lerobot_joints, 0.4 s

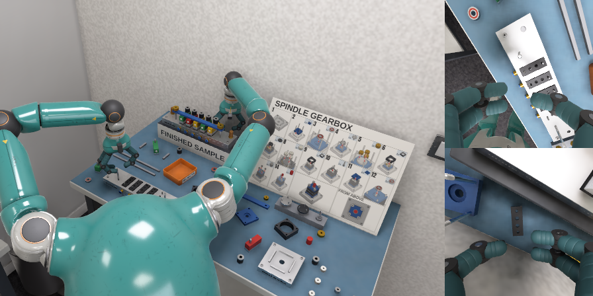R joints 119 77 -93 55 107 -89 -68, 610 -470 61, 0 1 -100, 33 94 1, 27, tips 0 -23 130, 12 22 131, -12 22 131. L joints 140 47 -86 106 -64 83 7, 415 -2 114, 0 0 -100, 18 -98 0, 26, tips 0 22 129, 12 -21 131, -12 -21 131. Torso joints 376. Base. Camera -625 52 1014, 73 -30 -62, -33 -94 7
{"right_j1.pos": 119.0, "right_j2.pos": 77.1, "right_j3.pos": -93.0, "right_j4.pos": 55.2, "right_j5.pos": 107.4, "right_j6.pos": -89.2, "right_j7.pos": -67.8, "right_grip.pos": 22, "right_thumb_x.pos": 0.0, "right_thumb_y.pos": -22.8, "right_thumb_z.pos": 129.8, "right_index_x.pos": 11.5, "right_index_y.pos": 21.9, "right_index_z.pos": 130.9, "right_middle_x.pos": -11.5, "right_middle_y.pos": 21.5, "right_middle_z.pos": 130.8, "left_j1.pos": 140.3, "left_j2.pos": 46.9, "left_j3.pos": -86.4, "left_j4.pos": 106.0, "left_j5.pos": -64.5, "left_j6.pos": 83.2, "left_j7.pos": 6.8, "left_grip.pos": 21, "left_thumb_x.pos": 0.0, "left_thumb_y.pos": 22.3, "left_thumb_z.pos": 129.1, "left_index_x.pos": 11.5, "left_index_y.pos": -21.2, "left_index_z.pos": 130.8, "left_middle_x.pos": -11.5, "left_middle_y.pos": -20.8, "left_middle_z.pos": 130.9, "t1.pos": 376.2, "forward.pos": 0.0, "left.pos": 0.0, "turn_left.pos": 0.0}

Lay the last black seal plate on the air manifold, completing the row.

{"right_j1.pos": 119.6, "right_j2.pos": 76.8, "right_j3.pos": -96.4, "right_j4.pos": 55.0, "right_j5.pos": 108.8, "right_j6.pos": -86.7, "right_j7.pos": -68.4, "right_grip.pos": 22, "right_thumb_x.pos": 0.0, "right_thumb_y.pos": -22.3, "right_thumb_z.pos": 129.8, "right_index_x.pos": 11.5, "right_index_y.pos": 22.0, "right_index_z.pos": 130.9, "right_middle_x.pos": -11.5, "right_middle_y.pos": 21.3, "right_middle_z.pos": 130.7, "left_j1.pos": 140.4, "left_j2.pos": 46.9, "left_j3.pos": -86.4, "left_j4.pos": 106.0, "left_j5.pos": -64.4, "left_j6.pos": 83.3, "left_j7.pos": 6.8, "left_grip.pos": 21, "left_thumb_x.pos": 0.0, "left_thumb_y.pos": 22.4, "left_thumb_z.pos": 129.2, "left_index_x.pos": 11.5, "left_index_y.pos": -21.8, "left_index_z.pos": 130.7, "left_middle_x.pos": -11.5, "left_middle_y.pos": -20.9, "left_middle_z.pos": 130.9, "t1.pos": 375.7, "forward.pos": 0.0, "left.pos": 0.1, "turn_left.pos": 0.0}
